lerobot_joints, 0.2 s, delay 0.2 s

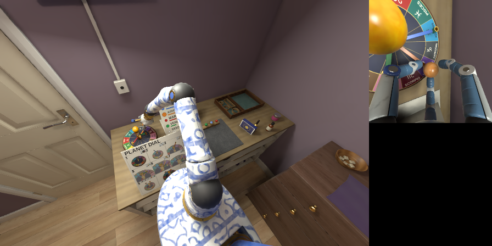R joints 17 53 28 92 -29 13 56, 681 74 90, 45 23 -86, 77 -59 24, 39, tips 0 -27 146, 24 13 146, -24 13 147. Torso joints 588. Base. Camera 7 112 809, 56 -33 -76, -50 -87 0
{"j1.pos": 17.4, "j2.pos": 53.4, "j3.pos": 27.7, "j4.pos": 92.0, "j5.pos": -28.7, "j6.pos": 12.8, "j7.pos": 55.8, "grip.pos": 27, "thumb_x.pos": 0.0, "thumb_y.pos": -27.3, "thumb_z.pos": 146.5, "index_x.pos": 23.9, "index_y.pos": 13.4, "index_z.pos": 146.5, "middle_x.pos": -24.0, "middle_y.pos": 13.4, "middle_z.pos": 146.6, "t1.pos": 587.6, "forward.pos": 0.0, "left.pos": 0.0, "turn_left.pos": 0.0}

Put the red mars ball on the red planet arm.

{"j1.pos": 18.3, "j2.pos": 52.1, "j3.pos": 28.2, "j4.pos": 93.2, "j5.pos": -28.4, "j6.pos": 13.1, "j7.pos": 55.5, "grip.pos": 28, "thumb_x.pos": 0.0, "thumb_y.pos": -27.8, "thumb_z.pos": 146.5, "index_x.pos": 23.7, "index_y.pos": 12.9, "index_z.pos": 146.4, "middle_x.pos": -23.8, "middle_y.pos": 14.3, "middle_z.pos": 146.6, "t1.pos": 587.6, "forward.pos": 0.0, "left.pos": 0.0, "turn_left.pos": 0.0}
